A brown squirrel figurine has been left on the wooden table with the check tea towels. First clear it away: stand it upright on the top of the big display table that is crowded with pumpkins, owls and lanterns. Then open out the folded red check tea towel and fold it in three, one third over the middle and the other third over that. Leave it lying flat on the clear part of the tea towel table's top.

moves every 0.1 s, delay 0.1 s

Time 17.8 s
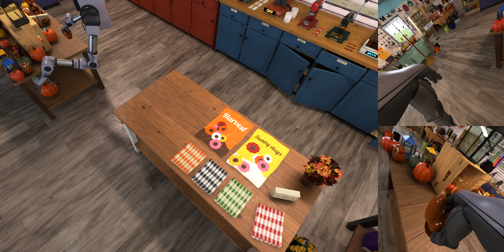C556 R166837786500600500401500515043t515516624i523576625m505574625r488566621l468568609e265758771 L212803549500600500593500536096t515512623i526395624m505394625r484394622l460398603e301779597

B503495487
hold
hold
hold
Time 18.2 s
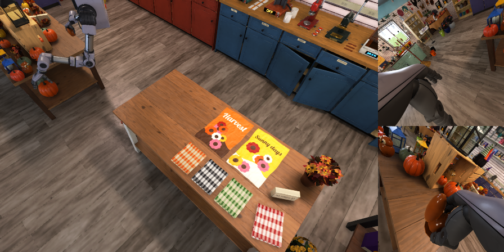C556 R170837796500600500402500520043t515516624i523576625m505574625r488566621l468568609e268758776 L204803557500600500595500531096t515512623i526395624m505394625r484394622l460398603e295779600

hold
hold
hold
hold
R500502500 L500503500
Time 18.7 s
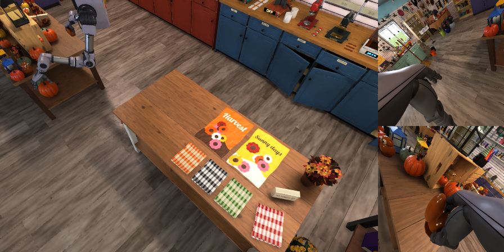C556 R170837795500600500402500520043t515516624i523576625m505574625r488566621l468568609e268758775 L204803557500600500595500532096t515512623i526395624m505394625r484394622l460398603e295779600

R500508500e500508500 L500509500e500509500
R500516500e501517501 L500516500e500517500
R500523500e500522500 L500523500e500523500
R500526501e498525497 L500527500e501523501
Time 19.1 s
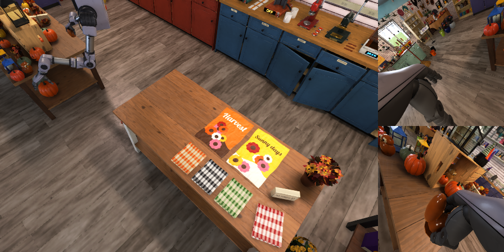C556 R170842795500600500402500520043t515516624i523576625m505574625r488566621l468568609e268764775 L204808557500600500595500532096t515512623i526395624m505394625r484394622l460398603e295785600

R500524500e499523498 L500525500e501522501
R500522500e500522500 L500522500e500521500
R500520500e500521500 L499520500e500521500
R499521500e500521500 L499522500e500521500
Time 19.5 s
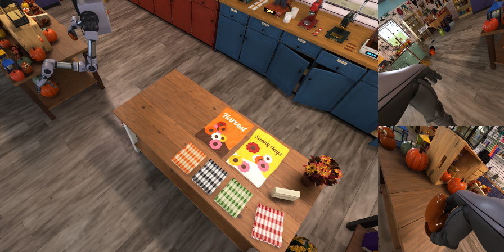C556 R170852795500600500402500520043t515516624i523576625m505574625r488566621l468568609e267774774 L204818557500600500595500531096t515512623i526395624m505394625r484394622l460398603e295794600

R500520500e500521501 L500521501e500521500
R500519501e500520501 L500520501e500521500
R500520501e500520501 L500521500e500521500
R500520500e500521500 L500521500e500521500
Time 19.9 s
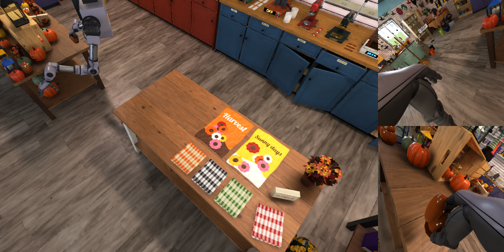C556 R170862795500600500402500520043t515516624i523576625m505574625r488566621l468568609e267783774 L204827557500600500595500531096t515512623i526395624m505394625r484394622l460398603e295803600

R500518500e501519502 L500518500e499520500
R500512500e503516506 L500513500e498520499
R499506501
hold
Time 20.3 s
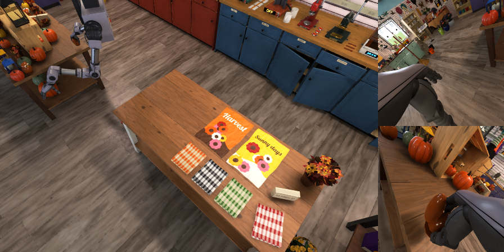C556 R170868795500600500402500520043t515516624i523576625m505574625r488566621l468568609e268790776 L204834557500600500595500532096t515512623i526395624m505394625r484394622l460398603e295810599

R499499500
hold
hold
R497506503
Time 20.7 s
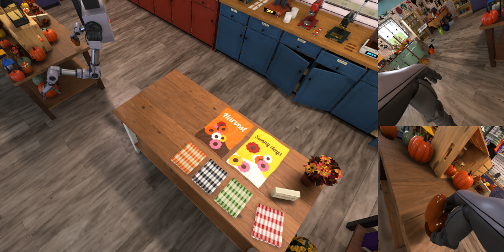C556 R170868795500600500402500520043t515516624i523576625m505574625r488566621l468568609e268789775 L204834557500600500595500532096t515512623i526395624m505394625r484394622l460398603e295810599

R493512506
R492516506
R493517506
R496515504
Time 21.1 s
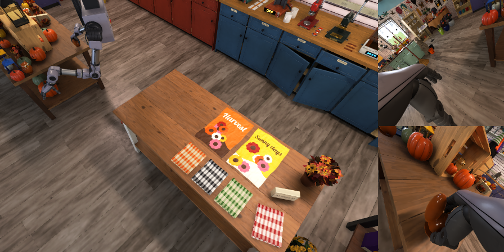C556 R168873797500600500402500520043t515516624i523576625m505574625r488566621l468568609e263792771 L204834557500600500595500532096t515512623i526395624m505394625r484394622l460398603e295810600

R498512502
R499510501
R500509500
R500505500
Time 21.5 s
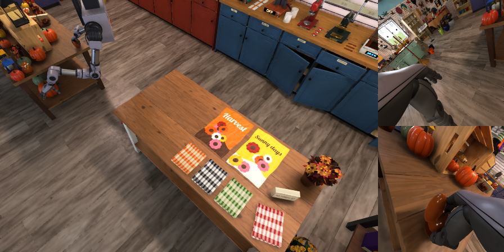C556 R167879798500600500402500520043t515516624i523576625m505574625r488566621l468568609e257794765 L204834557500600500595500532096t515512623i526395624m505394625r484394622l460398603e295810600

hold
L500501500
hold
Rt503528493i499482496m500490497r500499500
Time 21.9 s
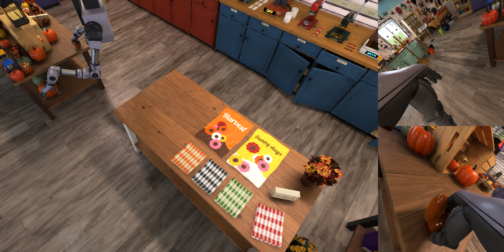C556 R167879798500600500402500520045t515515624i523576625m505574625r488566621l468568609e257794765 L204834557500600500595500532096t515512623i526395624m505394625r484394622l460398603e295810600

Rt501510499i500494499m500497499r500499500
Rt500499500i500501500m500501500r500501500
Rl500501500
Ri500501500m500501500r500502500l500502500
R501502500t500501500i500501500m500501500r500502500
Rt500498500i500503500m500503500r500503500l499504500
Rt500494500i501507500m500507500r499508500l498508500
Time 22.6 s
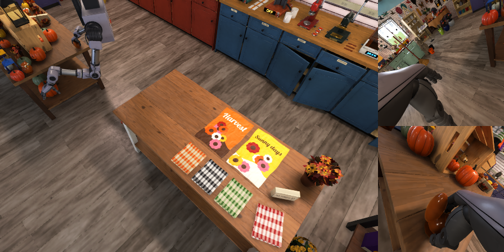C556 R167880798500600500402500520049t515513624i523578625m505576625r487568621l467570609e256794765 L204834557500600500595500532096t515512623i526395624m505394625r484394622l460398603e295810600

Rt500492500i501510500m500510500r499515500l498511500
Rt500492500i501510500m500510500r498517500l497515500
Rt500496500i501505500m500506500
Rt500499500i500501500
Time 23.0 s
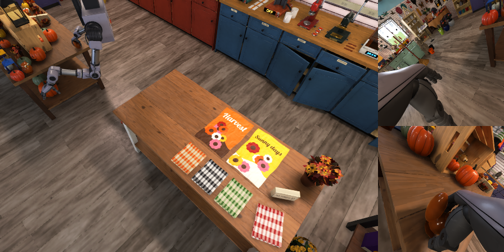C556 R167880798500600500402500520068t515505624i524589625m505587625r486585622l464586610e256794765 L204834557500600500595500531096t515512623i526395624m505394625r484394622l460398603e295810600

Ri500499500r500502500l500501500
hold
Ri500499500
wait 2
R500490500 L499501502500502500500t500497501i500503501m500503500r500504500l501502501
R500478500 L499502504500504501500t500494501i499507501m500507500r501507500l501505503
R500466502 L498505507500506501500t500491501i499509501m500510500r501509500l502507503
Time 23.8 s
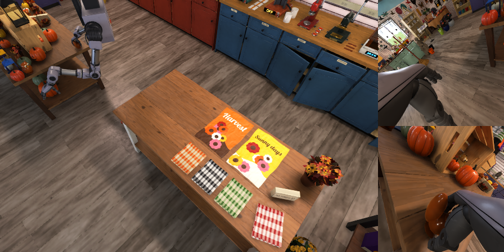C556 R167879798500600500402500520068t515505624i524588625m505588625r486588622l463588609e258793766 L204834557500600500595500530096t515512623i526395625m505394625r484395622l460399604e295810600

R500459501 L498507509500508501500t500489500i499510500m500511500r501510500l501506503
R500455500 L496508512501511502500t500492500m500505500r501506500l501504502
R500456497500499500500 L496509514501512502500t500490501i500504500m500503500r501506500l501505502
R502461485501494500500 L496510514501513502500t500498500i500500499r500501500l500499500
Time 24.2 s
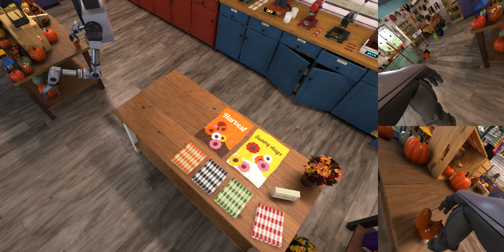C556 R167862798500600501402500520068t515505624i524588625m505588625r486588622l463588609e266786778 L203837561498600501598502519077t515499624i525408626m505406625r485406622l462406607e296810600

R504469472501489501500 L496510514501513502500t500499500i500503500m500504500r500503500l500501500
R507481459501485501500 L496510513500514502500t500490500i500505501l500502501
R508490453502483502500 L496510514500514502500t500500499i500502500m500501500r500501500
R507495451503481502500 L496510514501514502500t500499500i500502500m500501500r500501500
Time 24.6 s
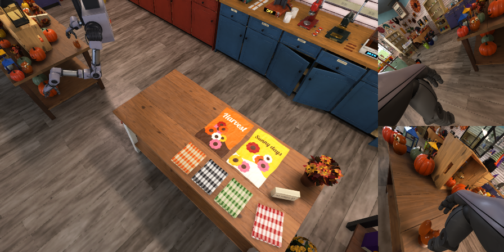C556 R169848785498600503400498503068t515505624i524588625m505588625r486588622l463588609e272775788 L201842568495600502600505497066t515491625i524412626m505410625r485410622l463409608e296810601

R507496452502481502500 L496510514501513502500t500505500i500499500
R507495452502481501500 L496509514501513502500i500499500l500501500
R508495453503482501500 L495509515501514502500t500502500
R507495453503482502500 L496510514501514502500
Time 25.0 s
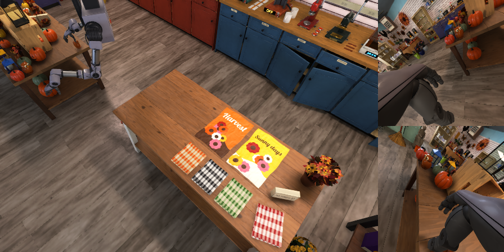C556 R172847768495600506402496479068t515505624i524588625m505588625r486588622l463588609e275778787 L199845573493600504598507480069t515495625i524411626m505410625r485410622l463411609e296810601

R507495451502481502500 L496510514501514502500
R507495452502482501500 L496510514501513502500
R507495453502482501500 L495510514501513502500
R507495451503481502500 L495510514501513502500
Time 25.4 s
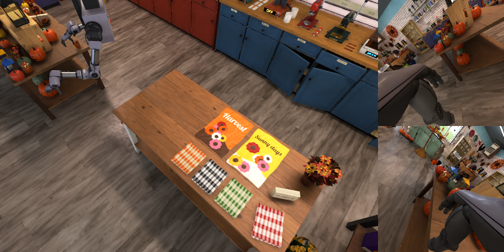C556 R175844745490599509413495451068t515505624i524588625m505588625r486588622l463588609e277790777 L197850581491599507590511458070t515496625i524411626m505410625r485410622l463411609e293809600

R507495452503482502500 L496509513501513502500
R508495451502482502500 L496510514501514502500
R508495452502482501500 L496510514500514502500
R507495453503481501500 L495510515501513502500
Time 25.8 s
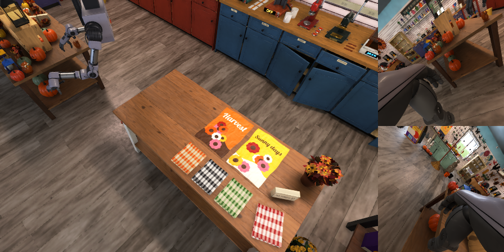C556 R178842725484598510429495429068t515505624i524588625m505588625r486588622l463588609e278802762 L195854586490599510580514441070t515496625i524411626m505410625r485410622l463411609e289808600

R507494452503481502500 L496510515501513502500
R507495453503482502500 L496509512501513502500
R508495453503482501500 L497509512501512501500
R507495455502483501500 L496507509500509501500
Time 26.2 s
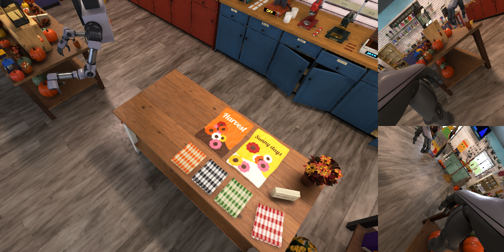C556 R181840705479597509451498413068t515505624i524588625m505588625r486588622l463588609e276811740 L193859592490599513567516427070t515496625i524411626m505410625r485410622l463411609e283805600

R506495459502484501500 L497505508500507501500
R505497470502488501500 L499503506500505501500
R503498481501493501500 L500502504500503500500
R501499491500497500500
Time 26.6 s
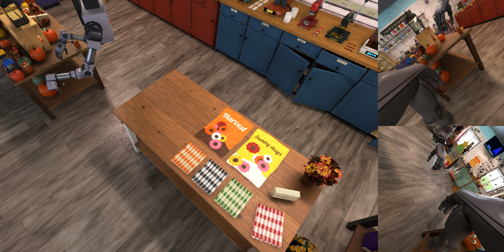C556 R183838690475597508468500405068t515505624i524588625m505588625r486588622l463588609e275814726 L192860595490599513560517422070t515496625i524411626m505410625r485410622l463411609e281804600

hold
L499500500
R500500501500500500500
hold
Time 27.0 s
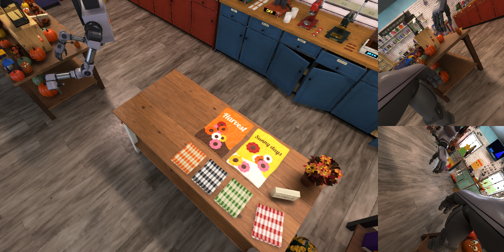C556 R183838688475597507471500404068t515505624i524588625m505588625r486588622l463588609e274814723 L192861596490599514559517421070t515496625i524411626m505410625r485410622l463411609e280804600

R500495500e500496500 L500495500e500496499
R500487500e500488499 L500487500e500488499
R500479500e500481499 L500479500e500481499
R500475500e499478500 L500474500e501478500
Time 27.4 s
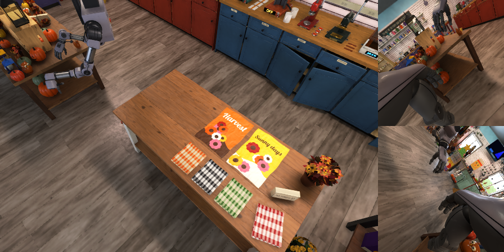C556 R183834688475597507471500404068t515505624i524588625m505588625r486588622l463588609e274812723 L192857596490599514559517421070t515496625i524411626m505410625r485410622l463411609e281802600

R500475500e499478500 L500475500e501479500
R500477500e499479500 L500478500e500479499
R500482500e501479500 L500482500e499478499
R500490500e502483500 L500489500e499482499
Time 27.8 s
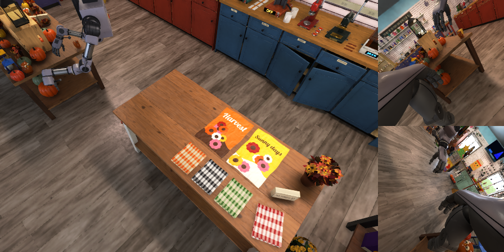C556 R183823688475597507471500404068t515505624i524588625m505588625r486588622l463588609e274800723 L192846596490599514559517421070t515496625i524411626m505410625r485410622l463411609e281790600

hold
hold
hold
hold
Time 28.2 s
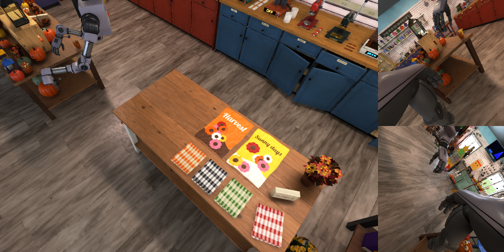C556 R183822688475597507471500404068t515505624i524588625m505588625r486588622l463588609e274798723 L192845596490599514559517421070t515496625i524411626m505410625r485410622l463411609e281788600

L500500500
B499502501
B497508505
B494517510
B492526514
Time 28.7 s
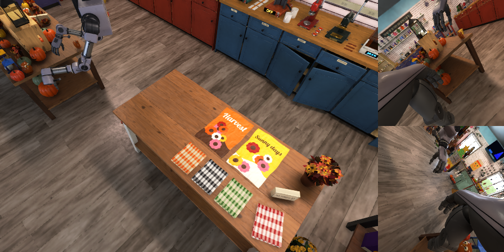C556 R184822686475597507472500404068t515505624i524588625m505588625r486588622l463588609e276798720 L194845593490599514560517421070t515496625i524411626m505410625r485410622l463411609e284788597

B489534518
B486541522
B483547526
B482552530
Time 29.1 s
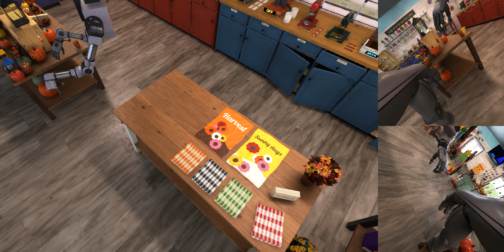C556 R191822668475597506477500403068t515505624i524588625m505588625r486588622l463588609e281798709 L206845577489599513563517424070t515496625i524411626m505410625r485410622l463411609e294788586

B480558533
B478562535
B477565536
B476567537
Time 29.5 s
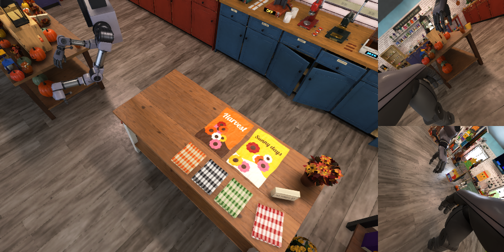C556 R208822637474597504486500401068t515505624i524588625m505588625r486588622l463588609e293798685 L230845547488599512570517431070t515496625i524411626m505410625r485410622l463411609e318788565

B475568538
B476567538
B477565537
B478562535
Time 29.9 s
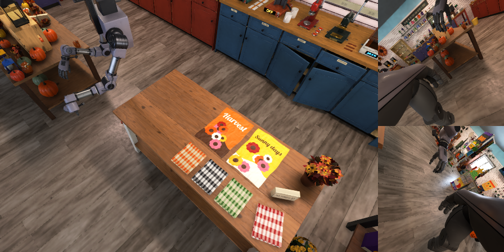C556 R232822601474597501497500400068t515505624i524588625m505588625r486588622l463588609e310798659 L265845514487599511577517439070t515496625i524411626m505410625r485410622l463411609e349788542

B478561534
B480557532
B482551529
B485544525
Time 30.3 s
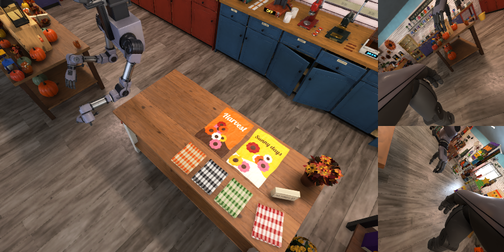C556 R256822572474597498507500400068t515505624i524588625m505588625r486588622l463588609e328798638 L297845489486599509583517447070t515496625i524411626m505410625r485410622l463411609e378788525

B487537521
B490530517
B493521512
B496513507
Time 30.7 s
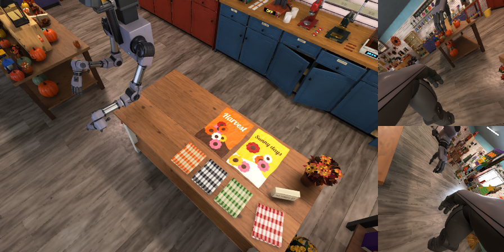C556 R273822555475597496514500401068t515505624i524588625m505588625r486588622l463588609e341798625 L320845474485599508586517453070t515496625i524411626m505410625r485410622l463411609e398788516

B498506503
B500506503
B502512507
B504522513
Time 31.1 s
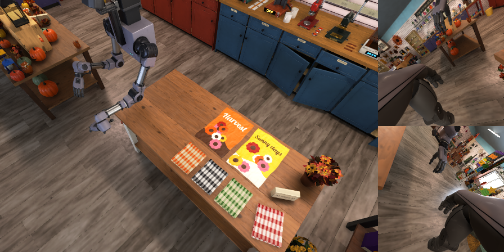C556 R277822551474597496515500401068t515505624i524588625m505588625r486588622l463588609e344798621 L325845471485599508587517454070t515496625i524411626m505410625r485410622l463411609e404788513

B506533518
B507541523
B508548527
B509555530
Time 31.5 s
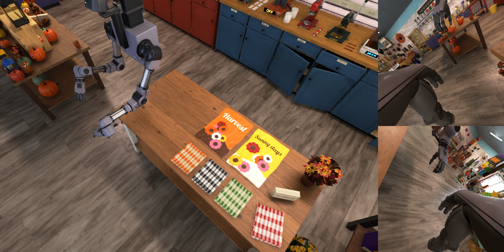C556 R285822535475597495520500402068t515505624i524588625m505588625r486588622l463588609e349798609 L337845458485599507589517458070t515496625i524411626m505410625r485410622l463411609e413788504

B510561533
B510565536
B510568539
B510569539
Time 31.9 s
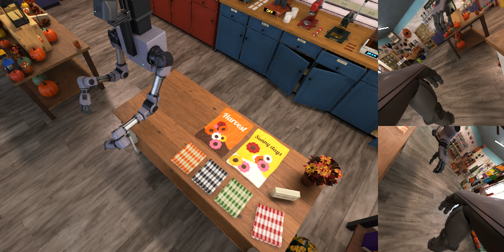C556 R309822498475597492531500405068t515505624i524588625m505588625r486588622l463588609e366798576 L369845427484599505593517468070t515496625i524411626m505410625r485410622l463411609e443788479

B511571540
B511571540
B511570539
B510567538
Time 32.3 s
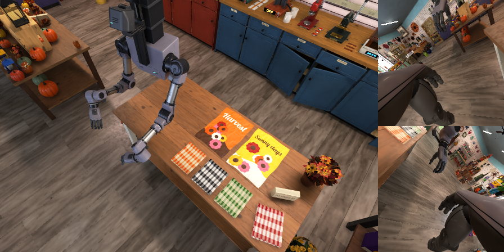C556 R335822468476597489540500408068t515505624i524588625m505588625r486588622l463588609e381798554 L401845403484599504596517478070t515496625i524411626m505410625r485410622l463411609e466788465

B510563536
B509559533
B509553529
B507545525
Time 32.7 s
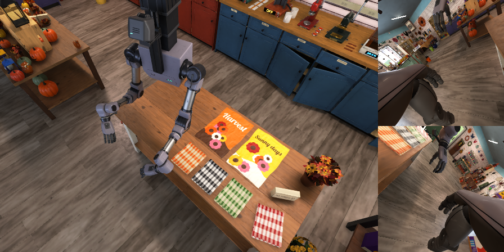C556 R367822436478597487551500414068t515505624i524588625m505588625r486588622l463588609e405798525 L441845380483599502598517489070t515496625i524411626m505410625r485410622l463411609e501788447

B506537521
B505529517
B504520512
B502511506
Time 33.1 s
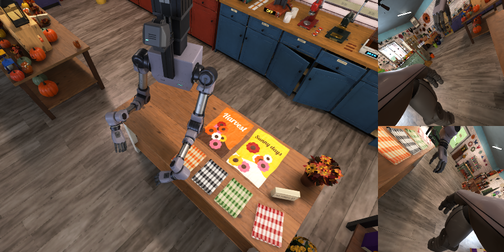C556 R385822422479597485556500417068t515505624i524588625m505588625r486588622l463588609e416798514 L462845370483599501598517495070t515496625i524411626m505410625r485410622l463411609e515788441

B502505503
B504506504
B510512508
B516520514
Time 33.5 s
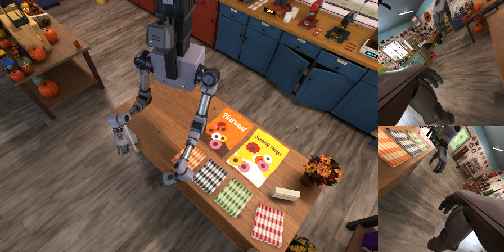C556 R387822420479597485557500418068t515505624i524588625m505588625r486588622l463588609e417798513 L465845369483599501598517496070t515496625i524411626m505410625r485410622l463411609e517788440

B521528519
B526535523
B530541527
B534546530
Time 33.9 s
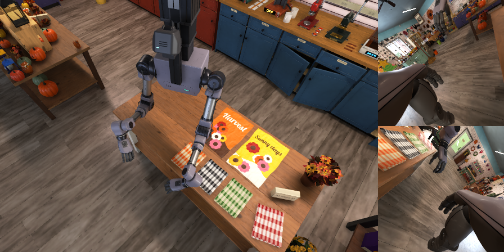C556 R399822404479597484561500421068t515505624i524588625m505588625r486588622l463588609e424798498 L479845357483599500599517501070t515496625i524411626m505410625r485410622l463411609e528788431

B537550533
B539553536
B540555537
B541556538
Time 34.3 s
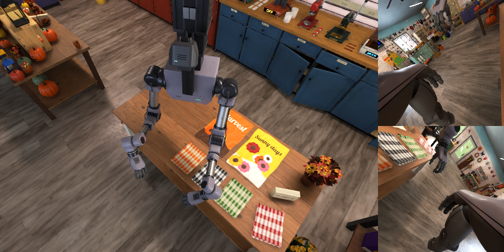C556 R428822370481597482569500428068t515505624i524588625m505588625r486588622l463588609e445798463 L513845332483599498598517512070t515496625i524411626m505410625r485410622l463411609e556788410

B543559539
B543559539
B541556538
B539554537
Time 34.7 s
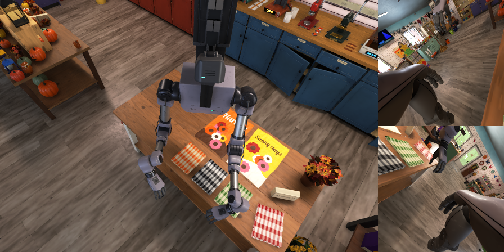C556 R462822339483597480577500436068t515505624i524588625m505588625r486588622l463588609e468798434 L550845311484599496596517523070t515496625i524411626m505410625r485410622l463411609e584788393

B537550534
B535547532
B532543529
B527537525
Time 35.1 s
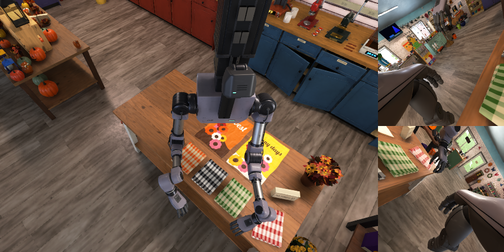C556 R494822316486597478583500444068t515505624i524588625m505588625r486588622l463588609e489798411 L585845297484599494593517533070t515496625i524411626m505410625r485410622l463411609e609788382

B523530520
B518524516
B513517512
B508510507
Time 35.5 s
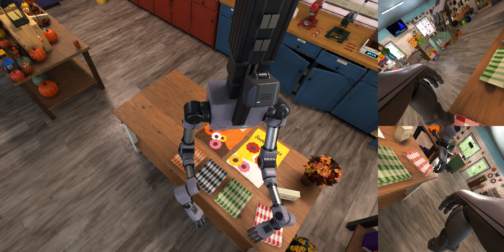C556 R511822305487597478586500448068t515505624i524588625m505588625r486588622l463588609e500798402 L603845291484599494591517537070t515496625i524411626m505410625r485410622l463411609e620788378

hold
hold
hold
hold
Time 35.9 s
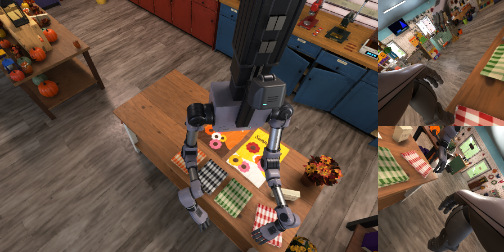C556 R515822303487597478586500449068t515505624i524588625m505588625r486588622l463588609e502798400 L607845290484599494591517539070t515496625i524411626m505410625r485410622l463411609e623788377

hold
hold
hold
L503508501499500497500t500498500i500502500m500503500r500503500l501505501
